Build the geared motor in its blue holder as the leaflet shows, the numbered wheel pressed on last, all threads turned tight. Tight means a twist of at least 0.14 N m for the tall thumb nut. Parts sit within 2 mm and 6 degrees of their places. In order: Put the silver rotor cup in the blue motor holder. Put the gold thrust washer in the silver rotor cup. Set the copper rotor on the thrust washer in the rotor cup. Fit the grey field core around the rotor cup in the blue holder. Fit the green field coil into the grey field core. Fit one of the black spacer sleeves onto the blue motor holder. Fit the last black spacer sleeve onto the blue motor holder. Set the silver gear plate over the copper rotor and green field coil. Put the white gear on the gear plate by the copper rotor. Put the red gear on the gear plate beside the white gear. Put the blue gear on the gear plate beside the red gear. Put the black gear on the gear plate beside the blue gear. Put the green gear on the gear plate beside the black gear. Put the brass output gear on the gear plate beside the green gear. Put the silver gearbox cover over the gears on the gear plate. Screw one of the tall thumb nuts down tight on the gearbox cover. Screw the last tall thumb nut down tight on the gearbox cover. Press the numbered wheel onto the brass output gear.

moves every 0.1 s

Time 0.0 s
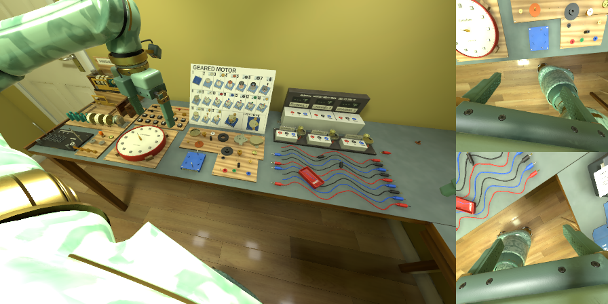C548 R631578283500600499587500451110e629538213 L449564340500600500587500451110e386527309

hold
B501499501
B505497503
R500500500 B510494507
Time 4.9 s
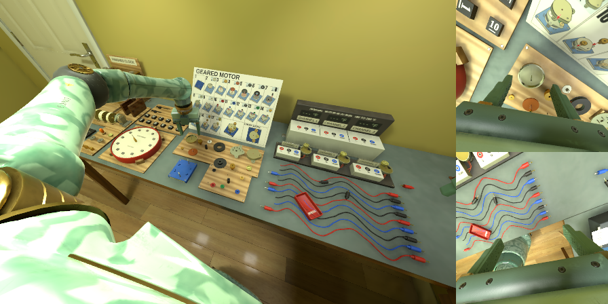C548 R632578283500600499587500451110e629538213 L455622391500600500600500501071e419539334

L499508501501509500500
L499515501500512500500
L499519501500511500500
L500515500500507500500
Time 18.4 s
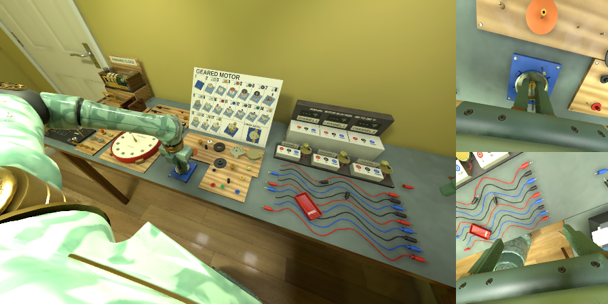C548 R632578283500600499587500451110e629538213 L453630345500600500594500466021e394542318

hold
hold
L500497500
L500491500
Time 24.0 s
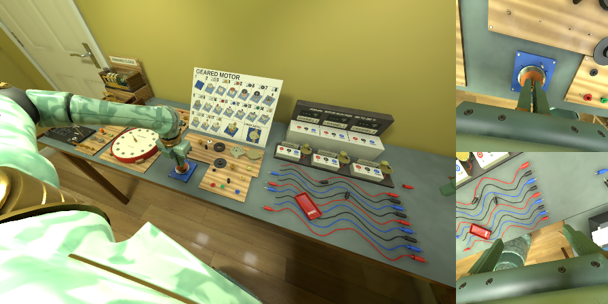C548 R632578283500600499587500451110e629538213 L453623345500600501594501466005e392540316

L500505500
L500504500
L500504500
L499505499
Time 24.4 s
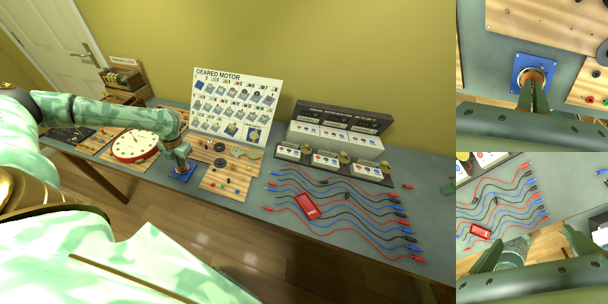C548 R632578283500600499587500451110e629538213 L453625345500600501594501466005e392541317

L499505499
L500504500
hold
L500501500
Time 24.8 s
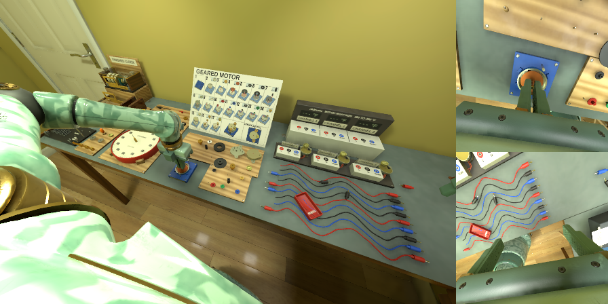C548 R632578283500600499587500451110e629538213 L453626345500600501594501466005e393541317

hold
hold
L500500500
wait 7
L500500500500500500510
L500500500500500500506
hold
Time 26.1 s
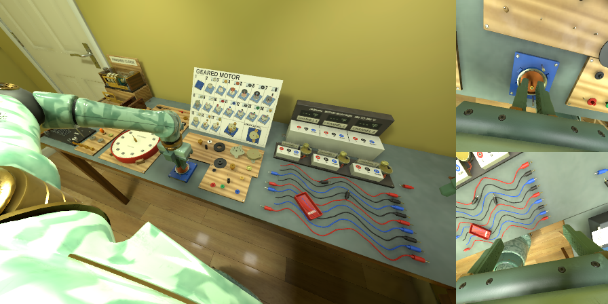C548 R632578283500600499587500451110e629538213 L453626345500600501594501466015e393541317

hold
L500498499
L500492499
L503487501
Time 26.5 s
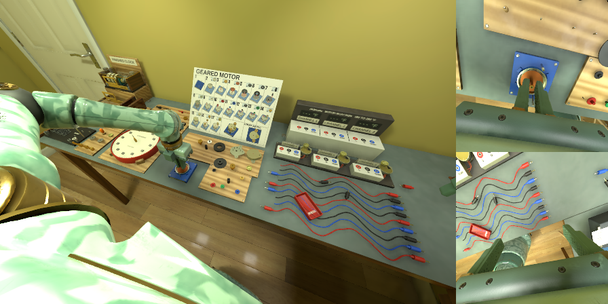C548 R632578283500600499587500451110e629538213 L453625345500600501594501466011e392541317

L516485504
L532487507
L546492510
L554497512500500500526
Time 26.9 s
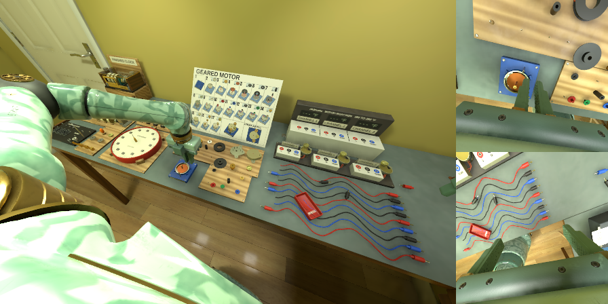C548 R632578283500600499587499451110e629538213 L464620348500600501594501466011e401539324

L556499513
L555499513
L546502510
L535506507
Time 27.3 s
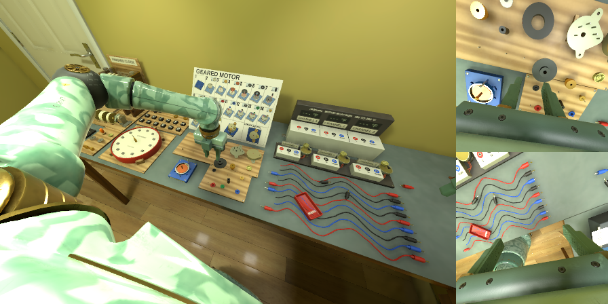C548 R632578283500600499587499451110e629538213 L486620353499600500594501466037e421539334

L519511504
L506513502e508504502
L499509500
hold
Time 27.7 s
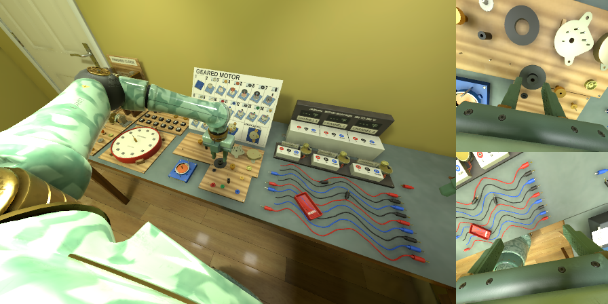C548 R632578283500600499587499451110e629538213 L491625354500600501594500466037e427541336

hold
hold
L500505500
L500511500
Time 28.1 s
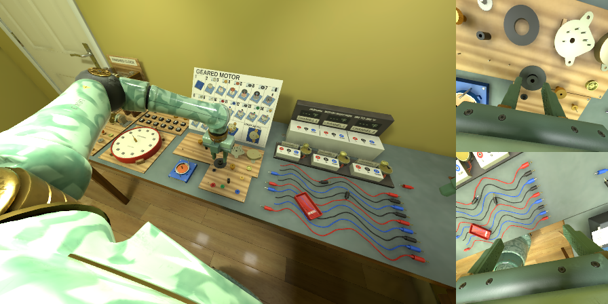C548 R632578283500600499587500451110e629538213 L491626354500600501594500466037e427542336

L500514499
L500513499
L500508500
L500504500
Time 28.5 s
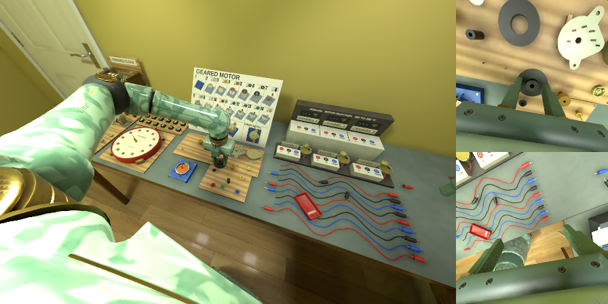C548 R632578283500600499587500451110e629538213 L491631354500600501594500466037e428544336

hold
hold
L500499500500500500463
hold
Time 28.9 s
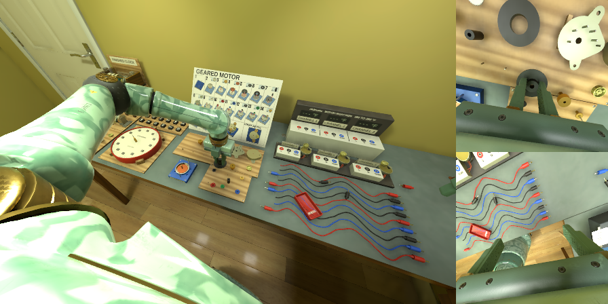C548 R632578283500600499587500451110e629538213 L492631354500600501594500466021e428545336

hold
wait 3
L499493499
L498486499
L490476497
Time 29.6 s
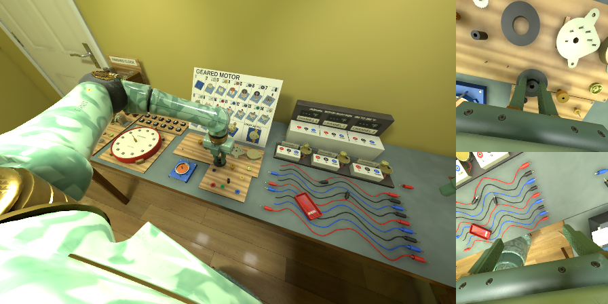C548 R632578283500600499587500451110e629538213 L491628354500600501594500466021e427543336

L479470495
L464475491
L452484488
L446493487
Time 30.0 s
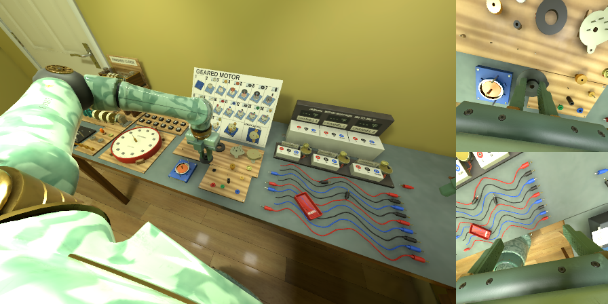C548 R632578283500600499587500451110e629538213 L475619350500600501594500466021e413539331

L446498487
L449500488
L455501489
L468503492500500500500
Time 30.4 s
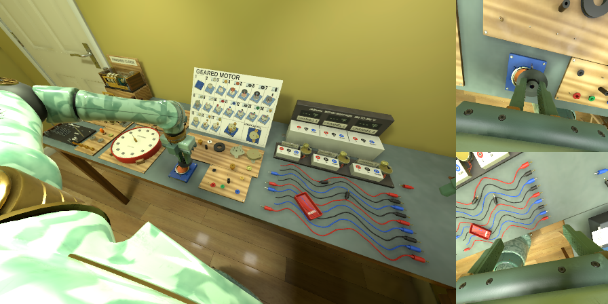C548 R632578283500600499587500451110e629538213 L455619346500600501594500467021e394540319

L482506495
L493505498
hold
hold
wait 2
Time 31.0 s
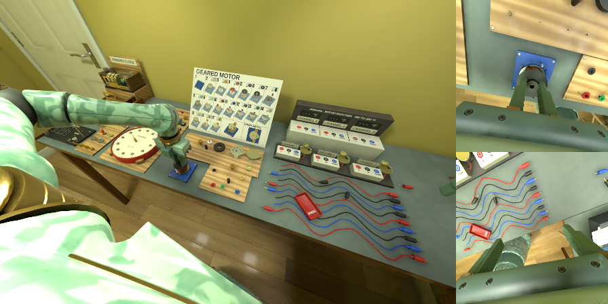C548 R632578283500600499587500451110e629538213 L453621345500600501594500466021e391541315

hold
L500501499
L499503499
L499505500
L500505500
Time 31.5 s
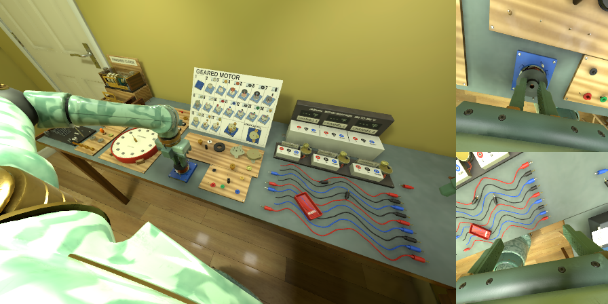C548 R632578283500600499587500451110e629538213 L452622345500600501594500466021e391541315

L501505500
L500506499
L500499500
hold
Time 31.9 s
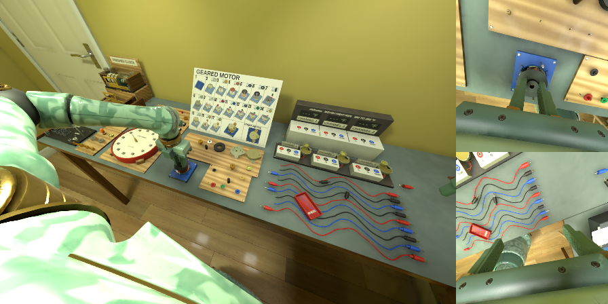C548 R632578283500600499587500451110e629538214 L452622345500600501594500466021e391541316

hold
hold
hold
hold
hold
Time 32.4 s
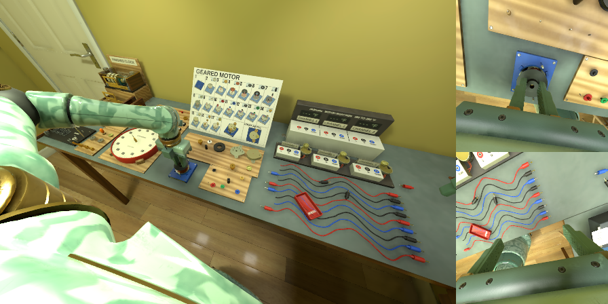C548 R632578283500600499587500451110e629538213 L452622345500600501594500466021e391541316

L500498499
hold
L500501499
L500504499
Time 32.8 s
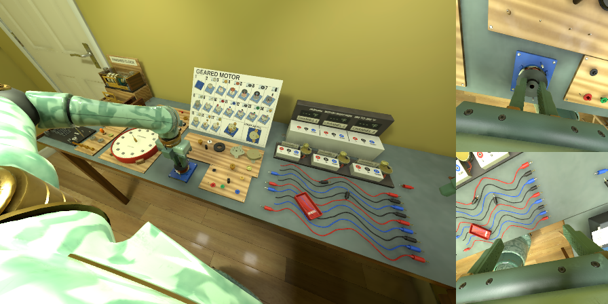C548 R632578283500600499587500451110e629538213 L453623345500600501594500466021e391541316

L499505499
L499505500
L500505500
L500505500
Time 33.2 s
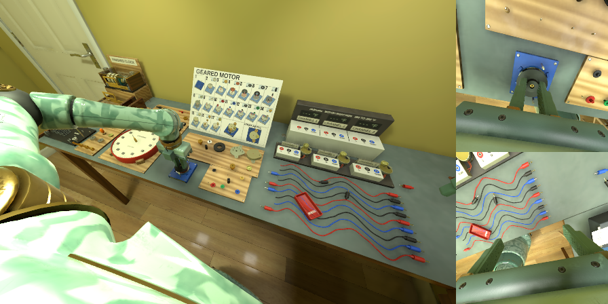C548 R632578283500600499587500451110e629538213 L453625345500600501594500466021e392542316

L500505500
L500505500
L500505499
L500504499
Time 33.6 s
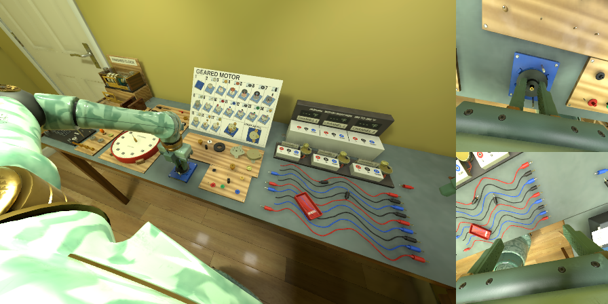C548 R632578283500600499587500451110e629538213 L453627345500600501594500466021e393542317

hold
hold
L500500500
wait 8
L500500500500500500510
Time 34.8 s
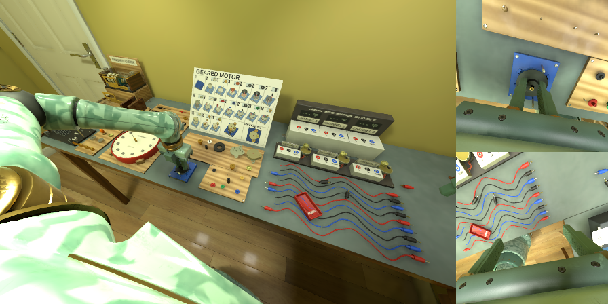C548 R632578283500600499587500451110e629538213 L453627345500600501594500466021e393542317

L500500500500500500507
hold
hold
L500498499
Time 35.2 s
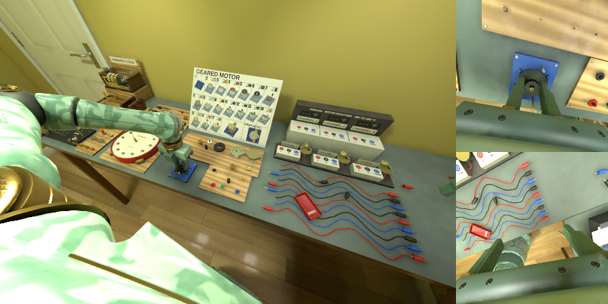C548 R632578283500600499587500451110e629538213 L453627345500600501594500466028e393542317

L499494499
L502488502
L511483509
L521482519
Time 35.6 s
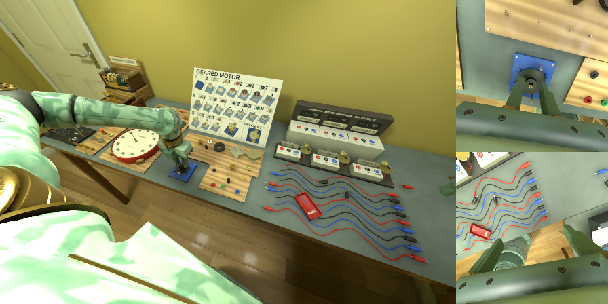C548 R632578283500600499587500451110e630538213 L454623347500600501594500467028e393541318

L531488528
L537496533500500500540
L539499534500500500540
L539501534500500500533
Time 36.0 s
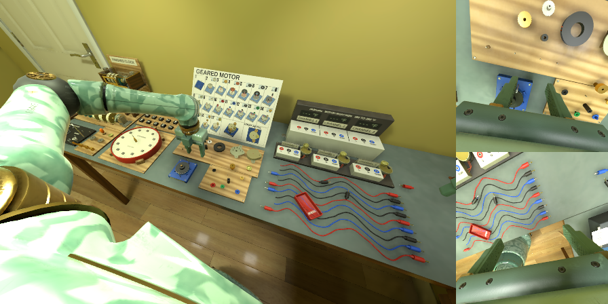C548 R632578283500600499587499451110e629538213 L469620359500600500594500467067e408541328

L539503534
L538506533e547503518
L534509530
L528509525
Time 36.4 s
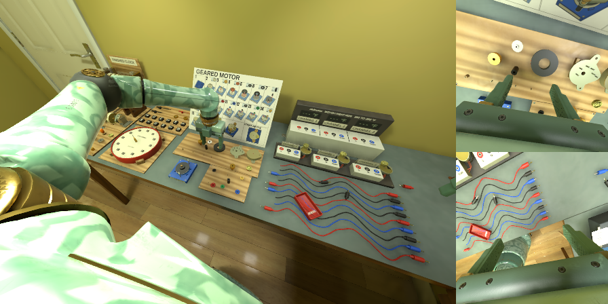C548 R632578283500600499587499451110e629538213 L484623373500600500594500466069e427543336

L519508517
L510505510
L504502504
hold
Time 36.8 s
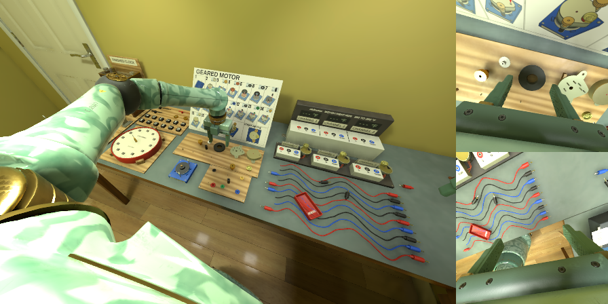C548 R632578283500600499587500451110e629538213 L490625378500600500594500466069e435545337

hold
hold
L499506500
L499513500
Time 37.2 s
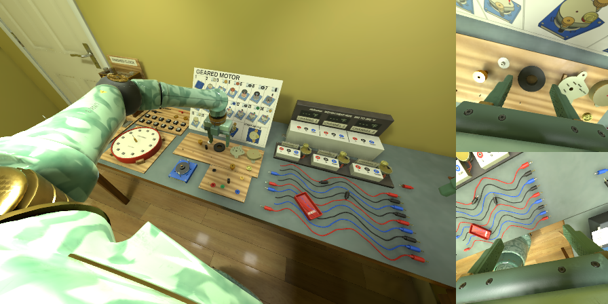C548 R632578283500600499587500451110e629538213 L490627378500600501594500466069e435545338

L499516499
L499514499
L499510499
L500505500
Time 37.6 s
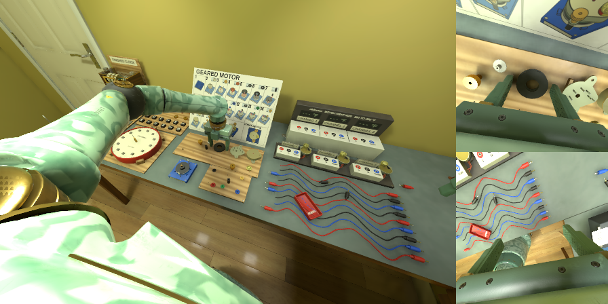C548 R632578283500600499587500451110e629538213 L489632378500600500594500466069e436549337

hold
hold
L499499499500500500460
L499499499500500500460
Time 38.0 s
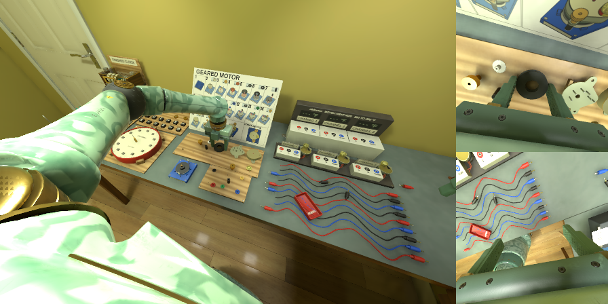C548 R632578283500600499587500451110e629538213 L489632378500600501594500466054e436549337

L500499500500500500460
L500500500500500500490
L500500500500500500490
L500499500500500500490
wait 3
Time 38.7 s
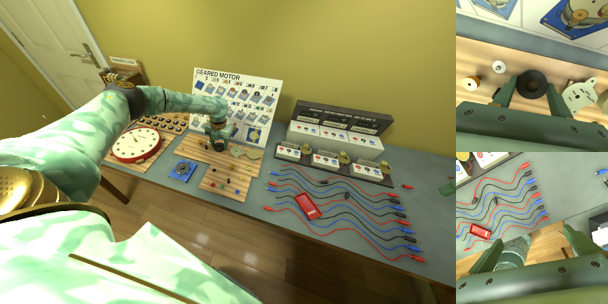C548 R632578283500600499587500451110e629538213 L490632378500600500594500466054e436549337

hold
L499493499
L498485498
L491475492500501500500
L482470484500502500500
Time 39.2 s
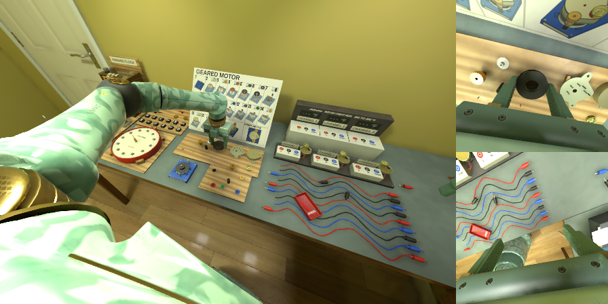C548 R632578283500600499587500451110e629538213 L488627377500600501594500466054e433546337

L470475474500503500500
L461485466500503500500
L457494461499504500500
L456498460499504500500e450495476
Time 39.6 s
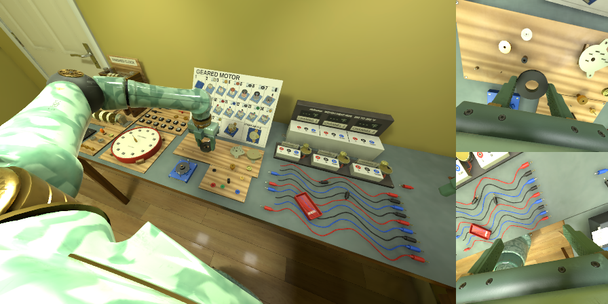C548 R632578283500600499587500451110e629538213 L474620364501600502592500462054e413541331

L456500460499504501500e454496474
L457501462499504501500
L462503466499504501500
L470505473499503500500
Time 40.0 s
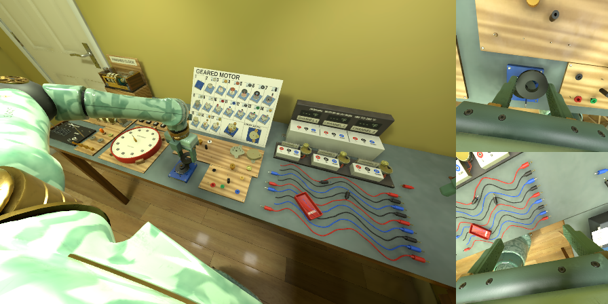C548 R632578283500600499587500451110e629538213 L457620349500600501590501456054e395540319

L482510484
L493512493
L498509498
L500503500
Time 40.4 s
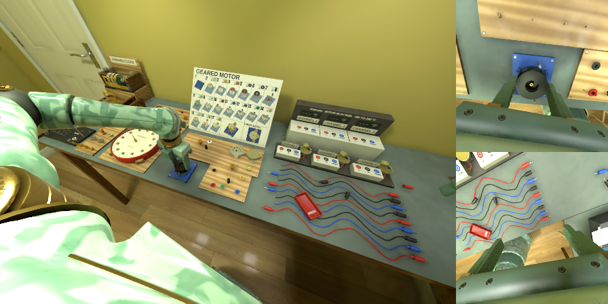C548 R632578283500600499587500451110e629538213 L453624345500600500589500455054e392542316

hold
hold
hold
L499500499
L499501499
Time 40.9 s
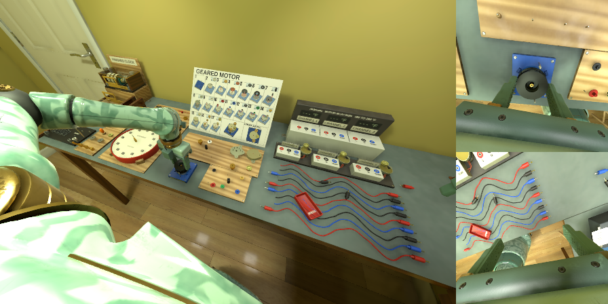C548 R632578283500600499587500451110e629538213 L453624345500600501589500455054e392542316

L499503499
L500504499
L500505499
L500505500
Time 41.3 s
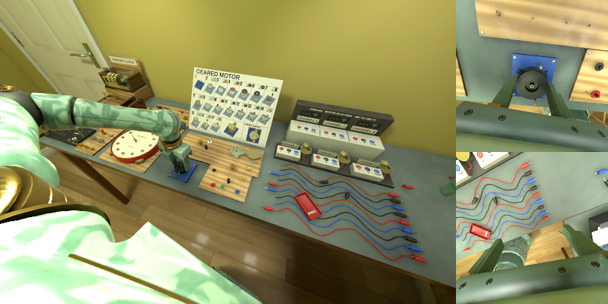C548 R632578283500600499587500451110e629538213 L453626345500600500589500455054e392542316

L499504500
L499504500
hold
L500499500
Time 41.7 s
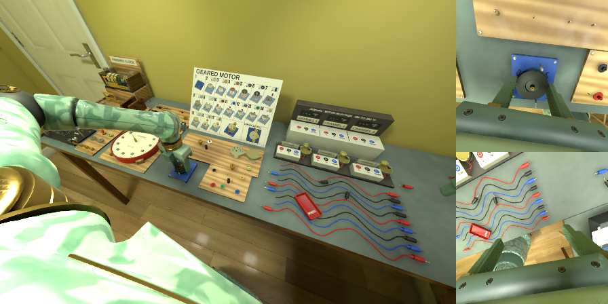C548 R632578283500600499587500451110e629538213 L452627345500600501589500455054e392542317

hold
hold
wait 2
L500500499
L500500499500500500510
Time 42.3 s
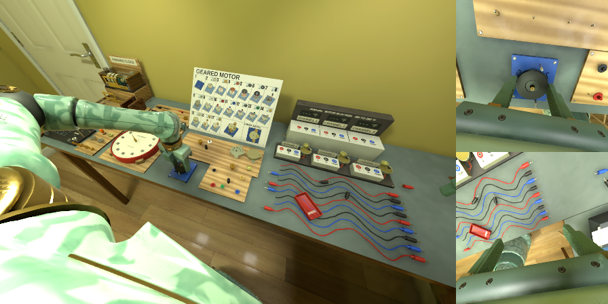C548 R632578283500600499587500451110e629538213 L452627345500600501589500455054e392542317

L500500499500500500507
hold
hold
L500499500
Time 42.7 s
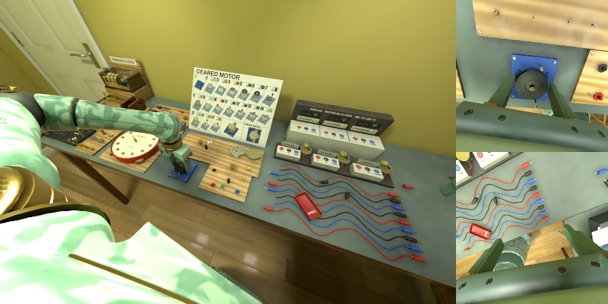C548 R632578283500600499587500451110e629538213 L452627345500600501589500455061e392542317

L500495500
L500490500
L505485507500499500500
L512481517500498500500
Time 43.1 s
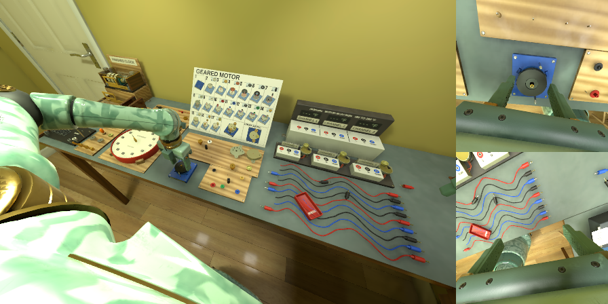C548 R632578283500600499587500451110e629538213 L453624346500600501590500456061e392542317

L520485529500496500500
L526493538500495500464
L529500543500494500500
L530503543501494500500
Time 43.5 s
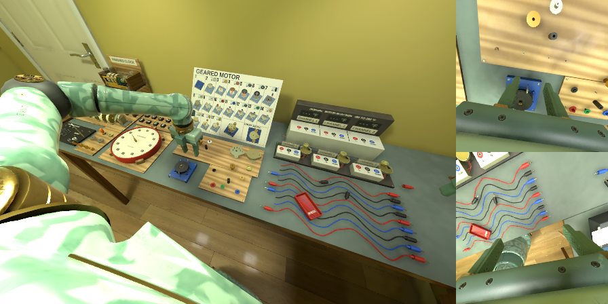C548 R632578283500600499587499451110e629538213 L463620360500600500592500462028e404541326

L528507540501495500500
L525510536e540504519
L518510527
L511507517
